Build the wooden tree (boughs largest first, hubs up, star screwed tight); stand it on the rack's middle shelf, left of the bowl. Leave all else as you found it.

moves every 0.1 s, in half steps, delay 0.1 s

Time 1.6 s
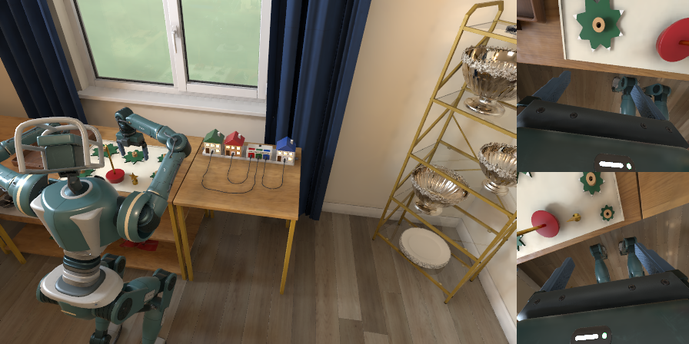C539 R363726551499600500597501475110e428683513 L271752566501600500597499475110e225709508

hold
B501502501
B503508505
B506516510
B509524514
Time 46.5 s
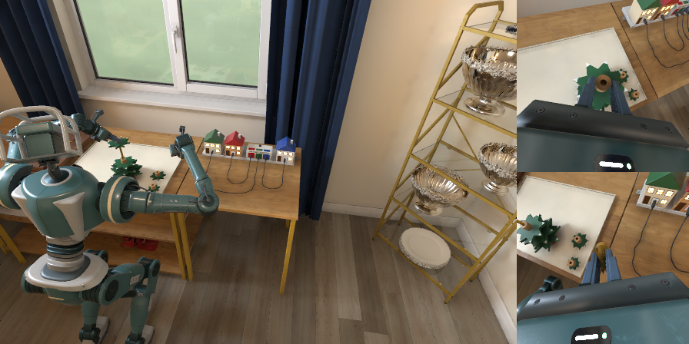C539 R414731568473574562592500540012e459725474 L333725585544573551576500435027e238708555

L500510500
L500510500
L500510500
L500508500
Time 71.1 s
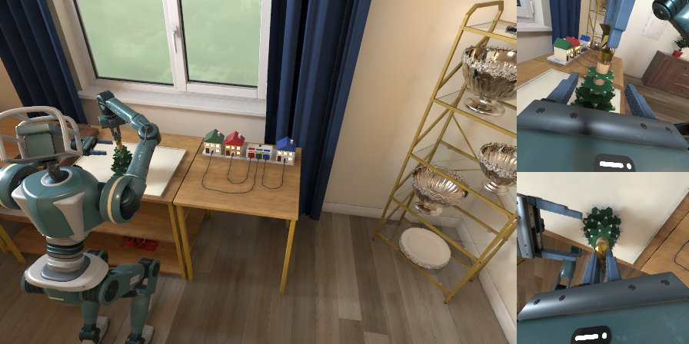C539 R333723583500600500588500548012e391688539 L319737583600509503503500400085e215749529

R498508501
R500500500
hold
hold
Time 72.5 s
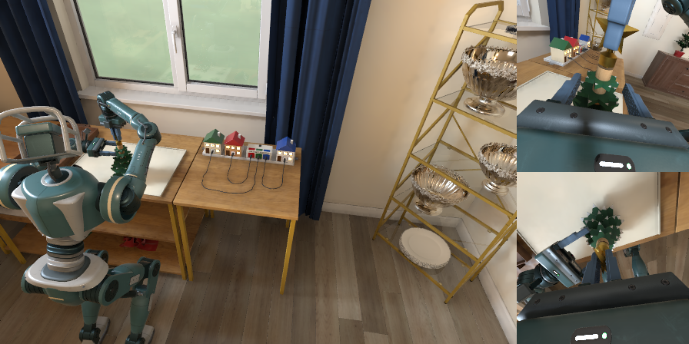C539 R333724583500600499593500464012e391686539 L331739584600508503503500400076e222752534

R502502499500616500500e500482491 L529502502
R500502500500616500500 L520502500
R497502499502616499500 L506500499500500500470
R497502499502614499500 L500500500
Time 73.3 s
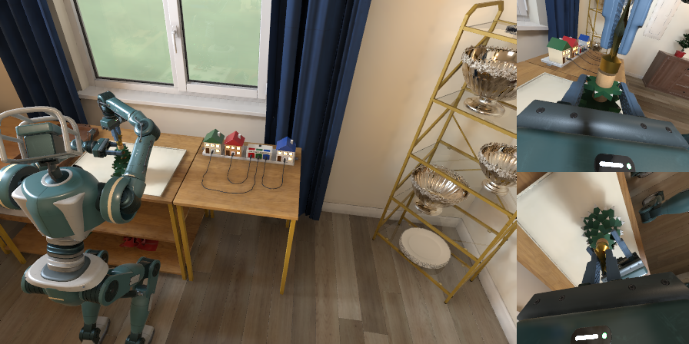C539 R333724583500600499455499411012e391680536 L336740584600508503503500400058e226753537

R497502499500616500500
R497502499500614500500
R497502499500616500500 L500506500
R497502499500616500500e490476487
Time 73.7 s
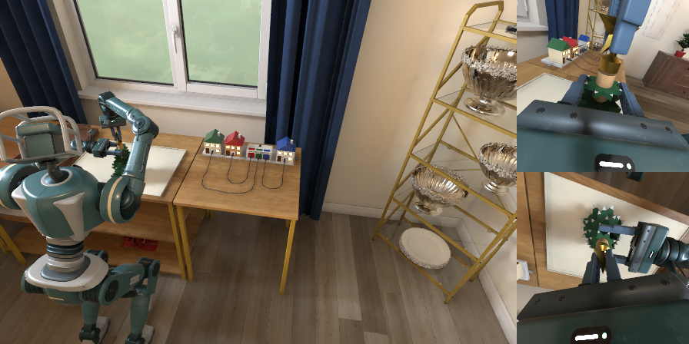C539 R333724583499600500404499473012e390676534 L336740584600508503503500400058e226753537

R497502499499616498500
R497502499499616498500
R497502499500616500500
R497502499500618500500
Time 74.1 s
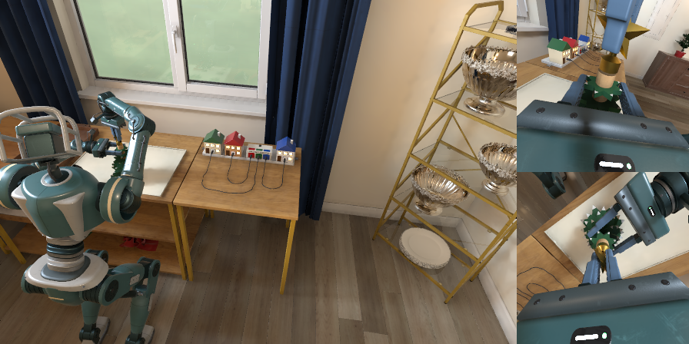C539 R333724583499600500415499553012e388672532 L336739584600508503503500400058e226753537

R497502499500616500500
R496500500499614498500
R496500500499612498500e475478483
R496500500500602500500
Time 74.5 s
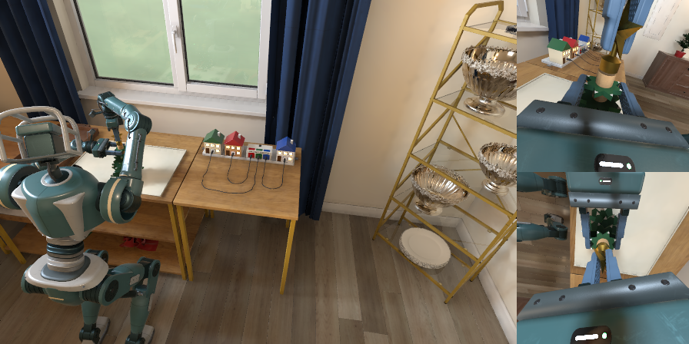C539 R333724583500600500482500598012e386668529 L336739584600508503503500400058e226753537

R498500501500584500500
R498500501500550500500
hold
hold
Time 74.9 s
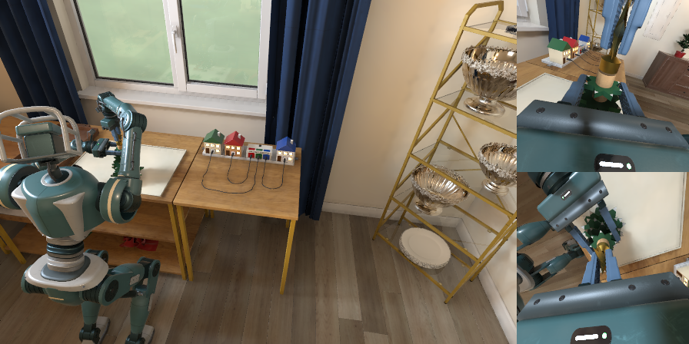C539 R333724583500600500531500595012e382665526 L336739584600508503503500400058e226753537

hold
R498500501500494500540
R498500501500488500540
R498500501500478500540
R498500501500466500540
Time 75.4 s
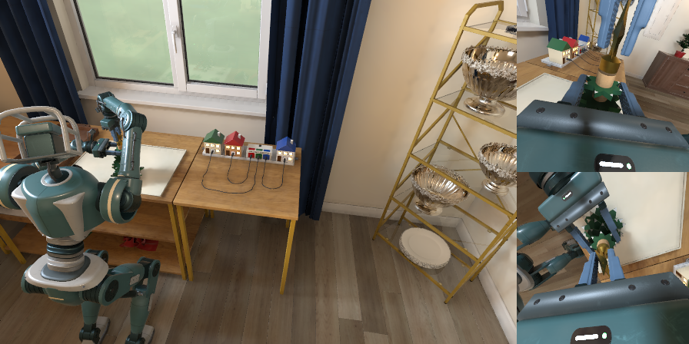C539 R333724583500600500528500596023e382665526 L336740584600508503503500400058e226753537

R500500500500444500540
R500500500500424500532
R500500500500404500500
R500500500500388500500
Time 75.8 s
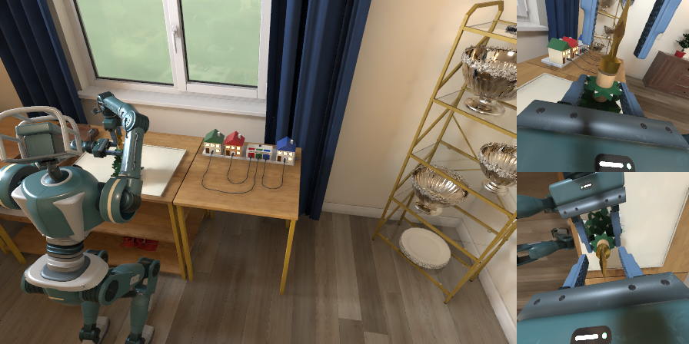C539 R333724583500600500491500600059e384667528 L336740584600508503503500400058e226753537

R502500499500382500500
R500500500500380500500
R500500500498380501500e508518512
R501498502498380501500
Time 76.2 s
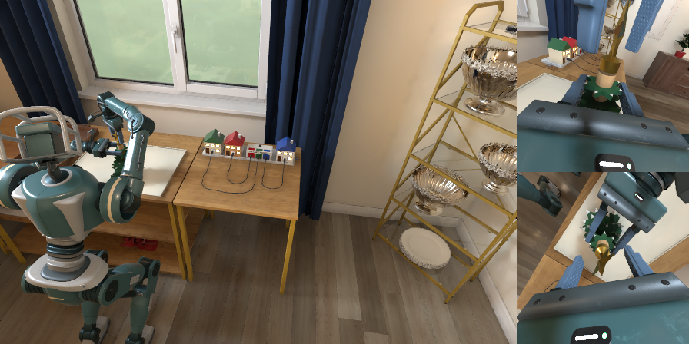C539 R333724583499600500421499561073e388671531 L336740584600508503503500400058e226753537

R501500502500380500500
R498500501500378500500
R498500501500378500500
R498500501500382500500
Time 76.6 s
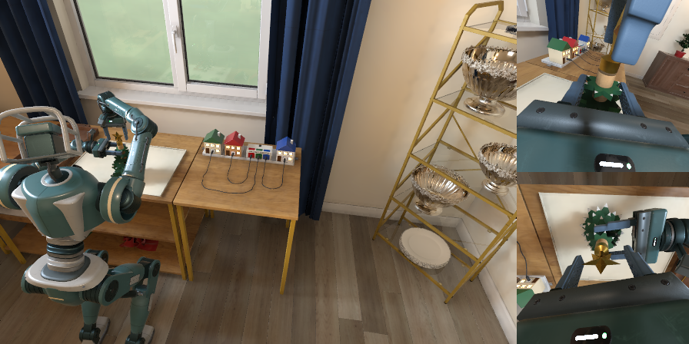C539 R333724583499600500402499479073e389675534 L336740584600508503503500400058e226753537

R500500500500382500500
R500500500500380500500
R500500500498380501500e501512506
R500500500498382501500
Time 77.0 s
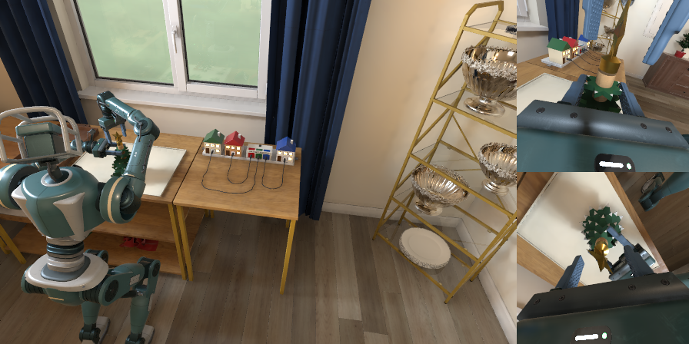C539 R333723583500600500453500412073e391680536 L336740584600508503503500400058e226753537

R500500500500382500500
R500500500500380500500
R500500500500380500500
R500500500500378500500
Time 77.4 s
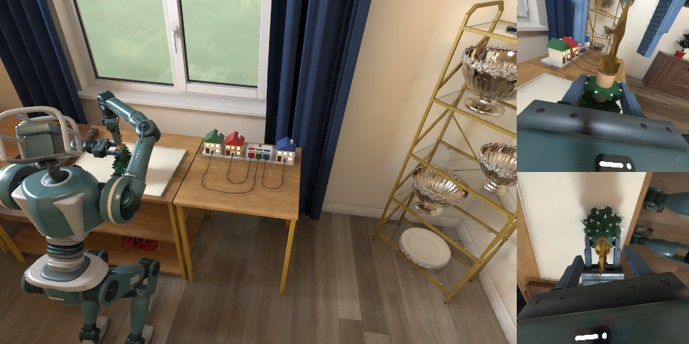C539 R333723583500600500535500406073e391683537 L336740584600508503503500400058e226753537

R500500500499380498500
R500500500497382499500
R500500500498382501500
R501500502500382500467e502506504
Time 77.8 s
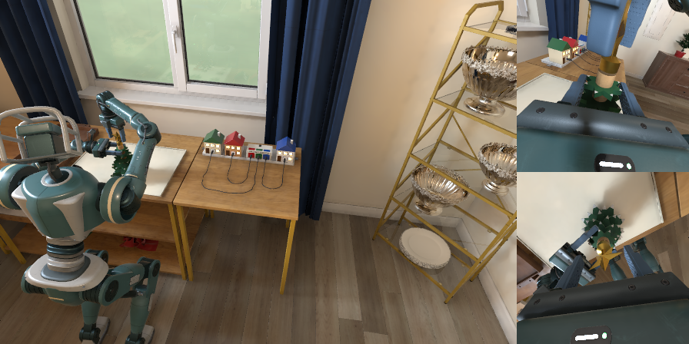C539 R333723583500600500594500466073e391686539 L336740584600508503503500400058e226753537

R501500502500394500500
R500500500500414500460
R500500500500450500460
R500498500500482500460
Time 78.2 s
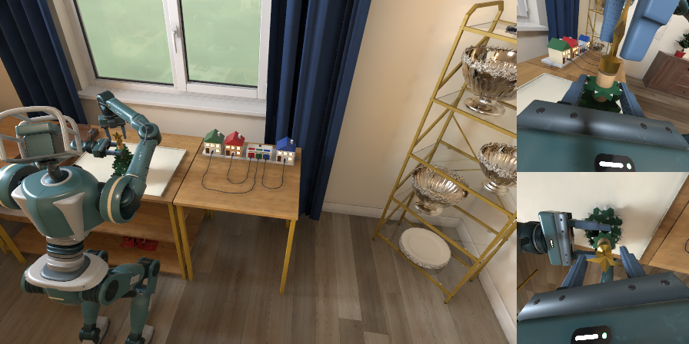C539 R333723583500600500592500540055e392688540 L336740584600508503503500400058e226753537

R500500500499498498460
R499500498500500500463
hold
hold
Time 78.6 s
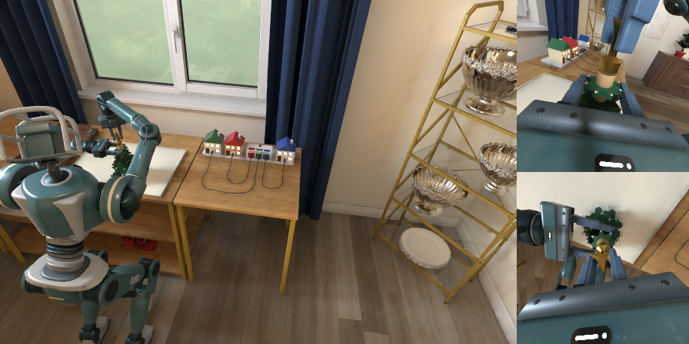C539 R333723583500600500588499547019e392688540 L336740584600508503503500400058e226753537

L501506502
R498502501498506501500
R498502501498530501500
R497500499500558500500
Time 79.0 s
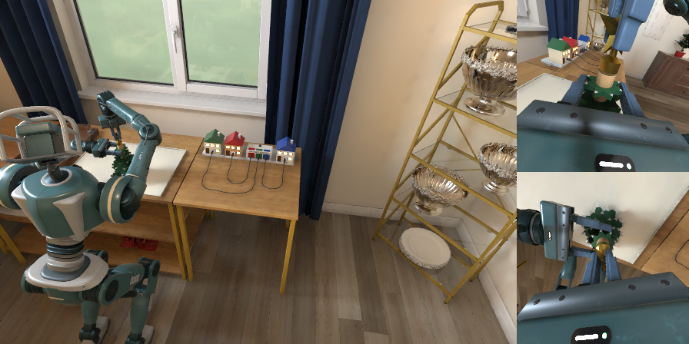C539 R333723583500600500589500546012e392688540 L336740584600508503503500400058e226753537

R496500500500590500500
R496500500500610500500
R496502500500622500500
R496502500500624500500e500482489
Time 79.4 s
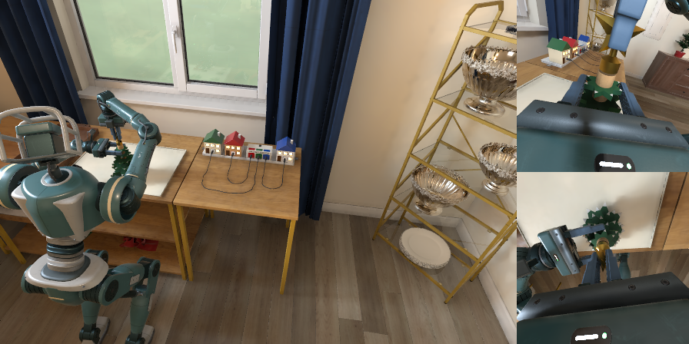C539 R333723583500600500600500491012e391687539 L336739584600508503503500400058e226753537

R496502502500622500500
R496502502500620500500
R496502502502622499500
R498502501502624499500
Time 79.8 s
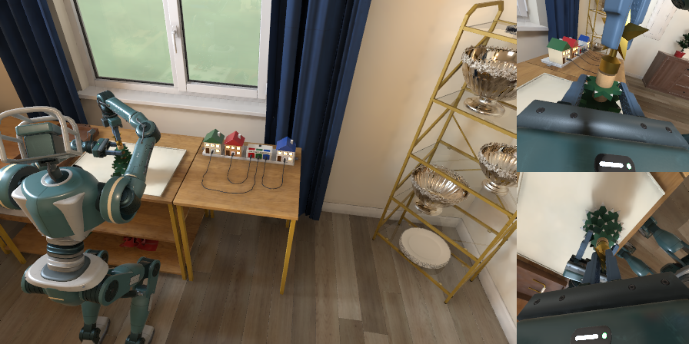C539 R333723583500600499558499418012e391683538 L336739584600508503503500400058e226753537

R498502501500622500500
R498502501501622502500
R498500501500622500500e495478489
R498500501500622500500
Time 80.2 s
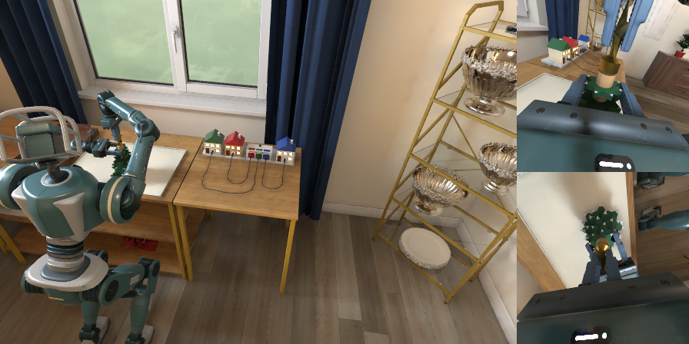C539 R333723583500600499474499403012e391681536 L336739584600508503503500400058e226753537

R496500502502622499500
R498500501502620499500
R498500501502622499500
R498500501500620500500
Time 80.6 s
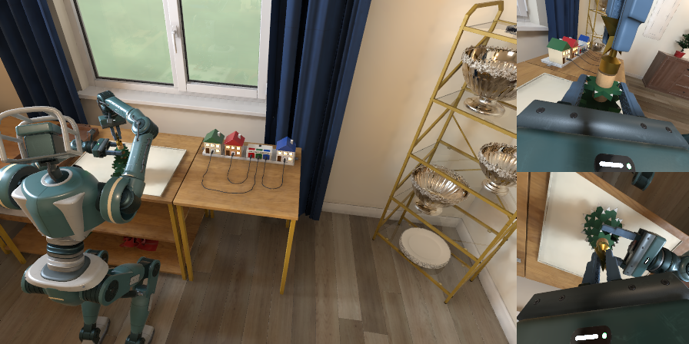C539 R333723583500600500410500457012e389677534 L336739584600508503503500400058e226753537

R498500501500620500500e489476485
R500500500500622500500
R500500500502622499500
R500500500502622499500
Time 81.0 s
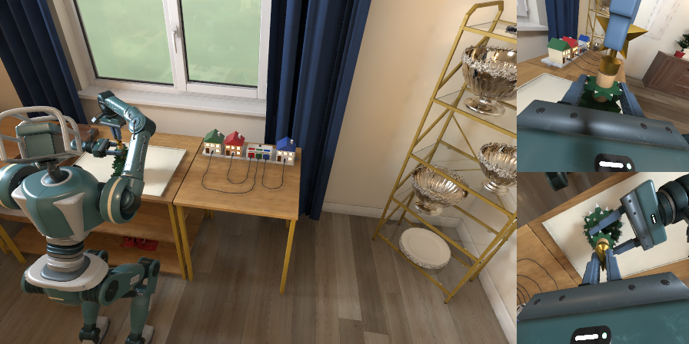C539 R333723583499600500409500541012e388672532 L336739584600508503503500400058e226753537

R500500500500622500500
R500500500500620500500
R500500500500620500500
R497500499500616500500e477476482
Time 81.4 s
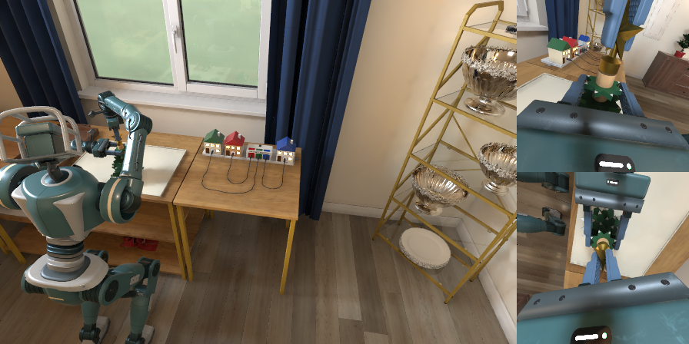C539 R333723583500600500473500596012e386668529 L336740584600508503503500400058e226753537

R497500499500606500500
R497500499500588500500
R500500500500552500500
hold
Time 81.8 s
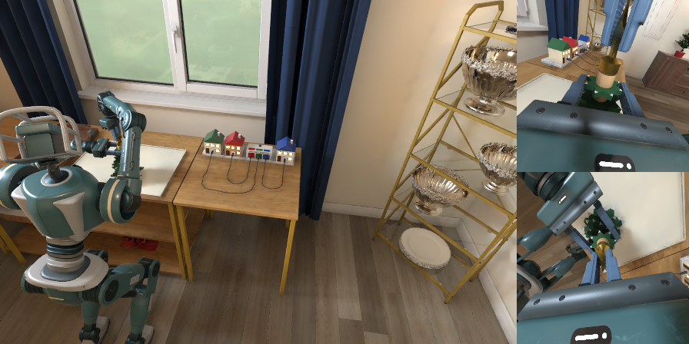C539 R333723583500600500546500589012e382664525 L336740584600508503503500400058e226753537

hold
hold
R498498501500496500540
R498500501500490500540
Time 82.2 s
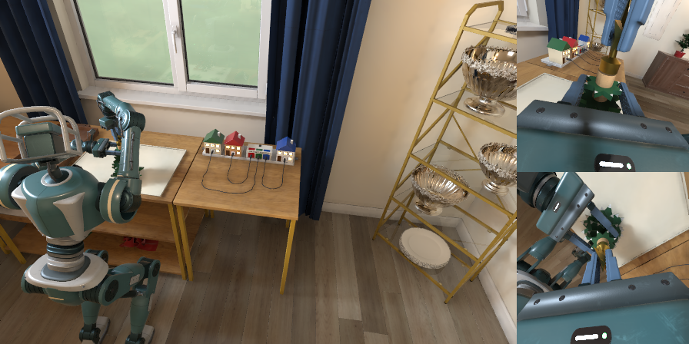C539 R333723583500600500553500585012e381663525 L336740584600508503503500400058e226753537

R498500501500480500540
R503502501499468498540
R501500502500448500540
R501500502498428501534
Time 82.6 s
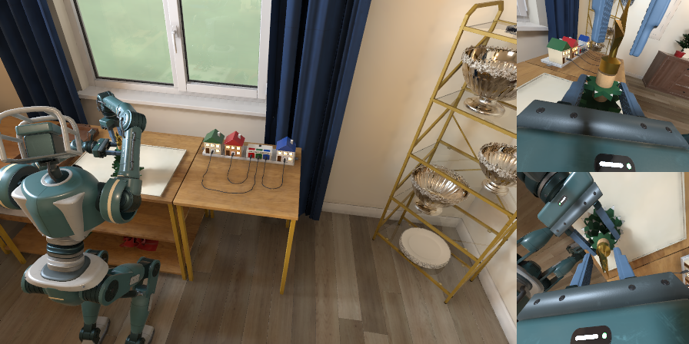C539 R333723583500600500536500593043e382664526 L336740584600508503503500400058e226753537

R500502500498408501500
R501502502500392500500
R499502503500386500500
R501502502500384500500
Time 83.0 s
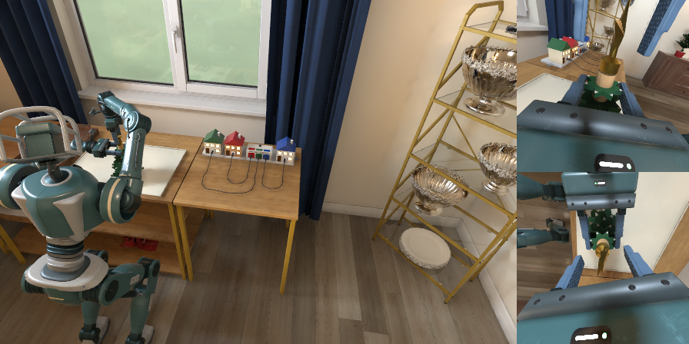C539 R333723583499600500469500595073e385668529 L336740584600508503503500400058e226753537

R498502501500384500500
R498502501500384500500
R498502501500384500500e505516511
R500502500500386500500
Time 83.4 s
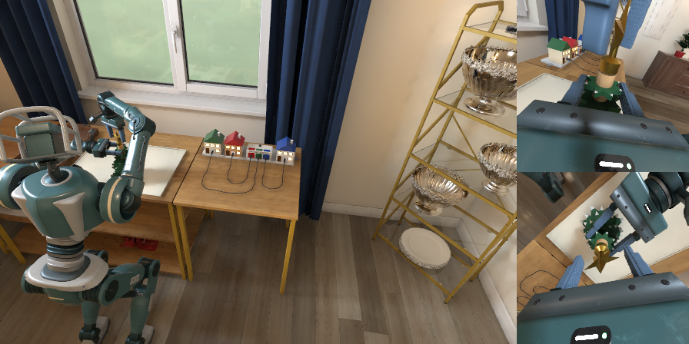C539 R333724583499600500409499541073e388672532 L336740584600508503503500400058e226753537

R500502500500384500500
R498502501498384501500
R498502501498384501500
R498502501500386500500
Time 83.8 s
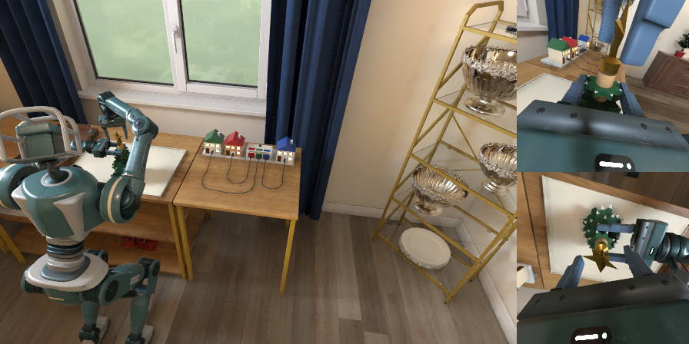C539 R333724583499600499408499460073e390676534 L336740584600508503503500400058e226753537

R500502500500384500500
R499500498500384500500
R500502500500384500500e502510505
R500502500500386500500
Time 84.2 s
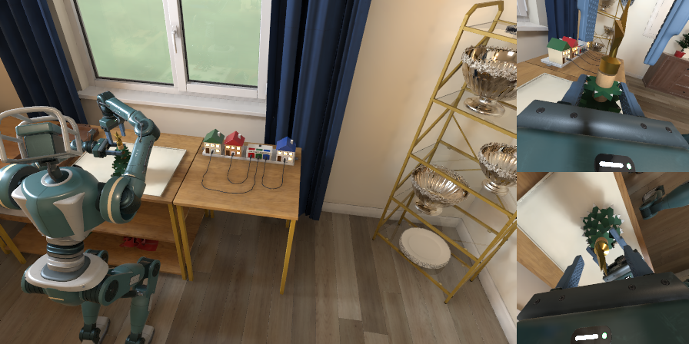C539 R333724583499600500468500405073e391681536 L336740584600508503503500400058e226753537

R500502500500384500500
R500502500498384501500
R500502500497384499500
R500502500499382498500
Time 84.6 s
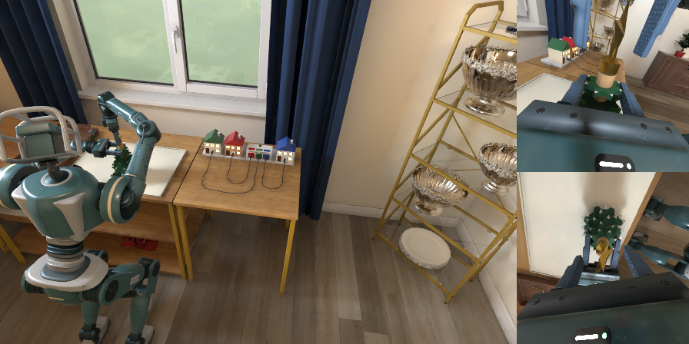C539 R333724583499600499548500412073e391683538 L336740584600508503503500400058e226753537

R500500500500384500500
R502502499498386501500
R500502500498386501500
R501502502500388500467e501506502
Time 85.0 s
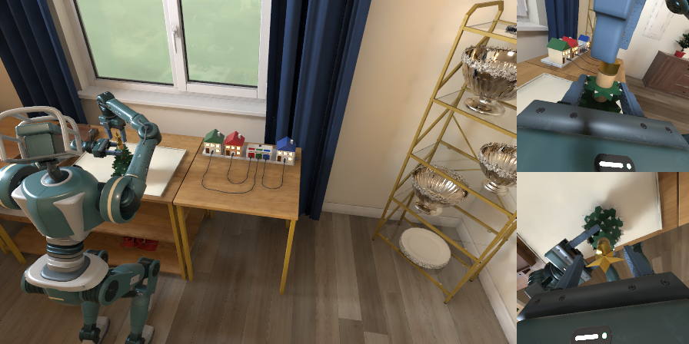C539 R333724583500600499597500476073e391687539 L336740584600508503503500400058e226753537

R501500502500398500500
R501500502500418500460
R500502500500450500460
R500502500500480500460
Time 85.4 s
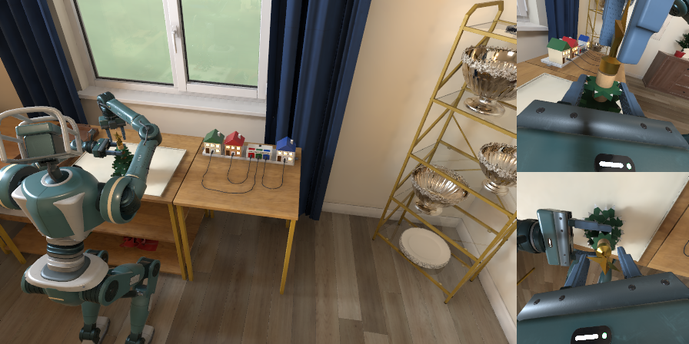C539 R333724583500600500591500541047e392688540 L336740584600508503503500400058e226753537

R500500500500498500460
R500500500500502500467
R497500499
hold
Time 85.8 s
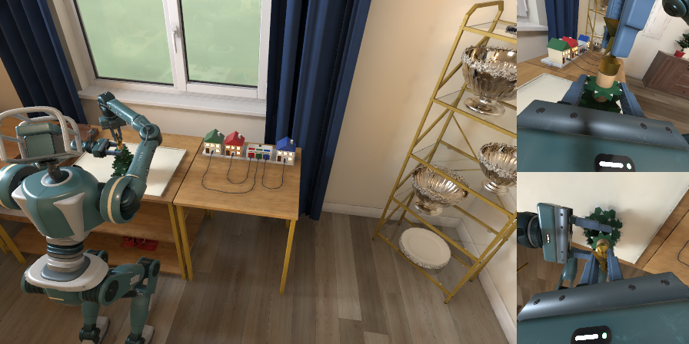C539 R333724583500600500589500545013e392689540 L336740584600508503503500400058e226753537

hold
R497500499500504500500
R497500499500528500500
R496500500500560500500
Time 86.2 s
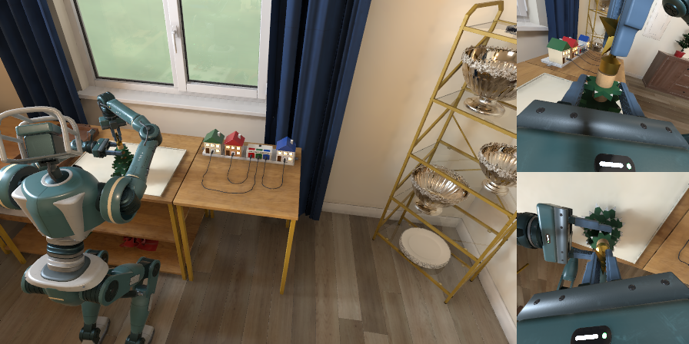C539 R333724583500600500591500542012e392689540 L336740584600508503503500400058e226753537

R496500500500590500500
R496500500500610500500
R497500499500620500500
R497500499501620502500
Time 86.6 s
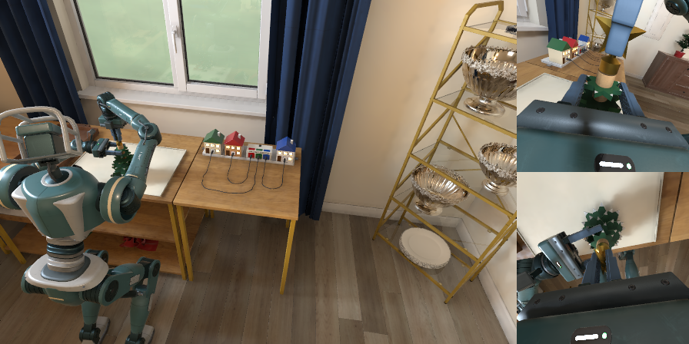C539 R333724583501600500597499478012e391687539 L336739584600508503503500400058e226753537

R496500500501624502500e499480492
R496500502500624500500
R496500502502622499500
R498500501502622499500
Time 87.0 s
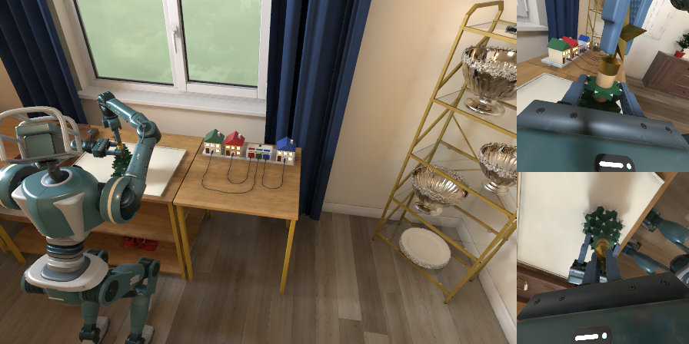C539 R333724583500600499546499411012e391684538 L336739584600508503503500400058e226753537

R498500501500622500500
R498500501500622500500
R498500501502624499500
R498500501502622499500e495476489
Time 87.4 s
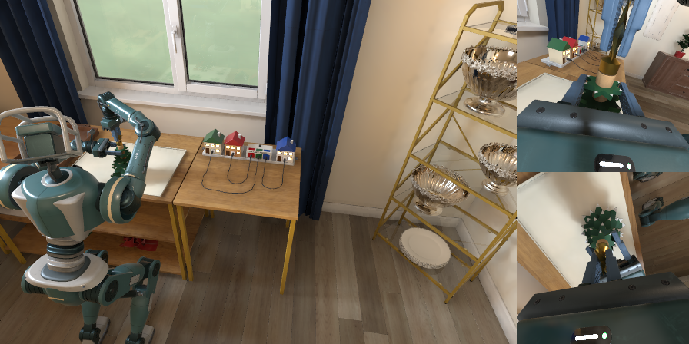C539 R333725583500600499461499408012e391681537 L336739584600508503503500400058e226753537

R498500501502620499500
R498500501502620499500
R498500501502622499500
R498500501500622500500
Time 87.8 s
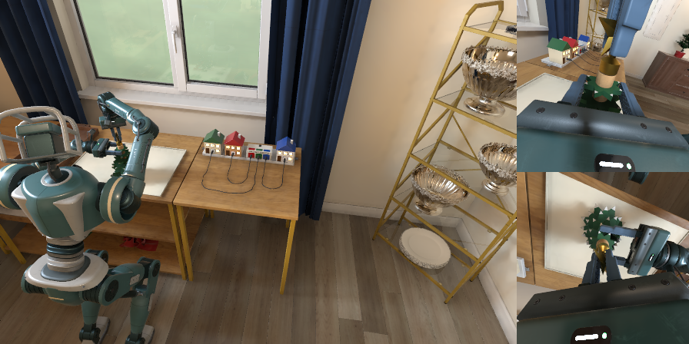C539 R333725583500600500405500469012e390677535 L336739584600508503503500400058e226753537

R498500501500622500500e491476484
R498500501502620499500
R498500501502620499500
R500500500502622499500
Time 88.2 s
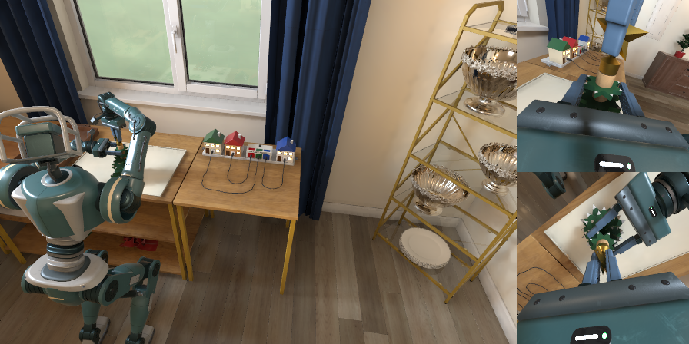C539 R333725583500600500415500553012e388673532 L336739584600508503503500400058e226753537

R500500500500622500500
R500500500500620500500
R498500501500620500500
R498500501500620500500e477476482
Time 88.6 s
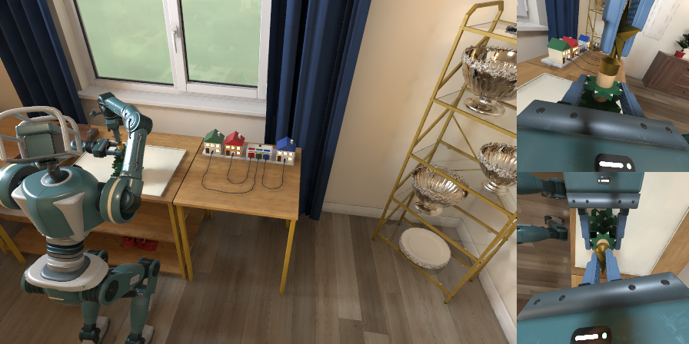C539 R333725583499600500486500599012e386669529 L336740584600508503503500400058e226753537

R498498501500604500500
R500498500500586500500
R500498500500552500500
hold
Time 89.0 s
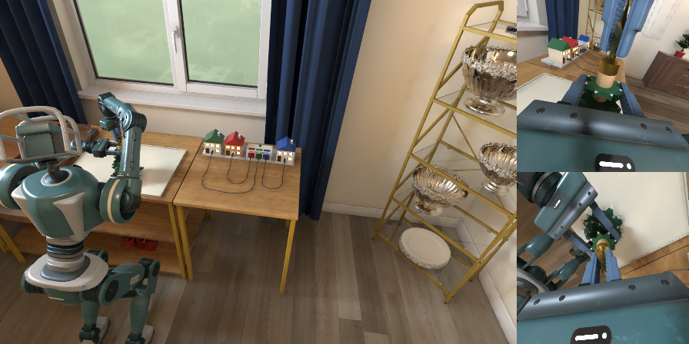C539 R333725583499600500552500585012e382665526 L336740584600508503503500400058e226753537

hold
hold
R500498500499494498540
R500498500499488498540
R500500500500480500540
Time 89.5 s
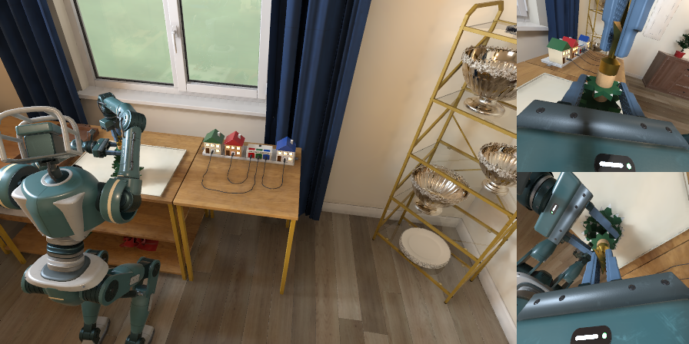C539 R333725583500600500554500584013e382664526 L336740584600508503503500400058e226753537

R500502500500468500540
R500502500500448500540
R500502500500426500533
R501504502500406500500
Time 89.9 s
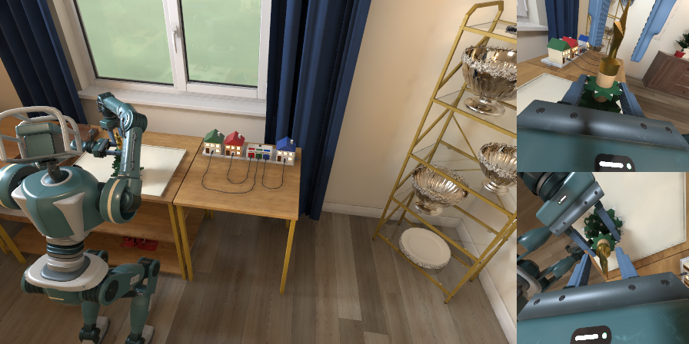C539 R333725583500600500533500594050e383665527 L336740584600508503503500400058e226753537

R499502503500392500500
R499502503498386501500
R501502502498386501500
R500502500500386500500
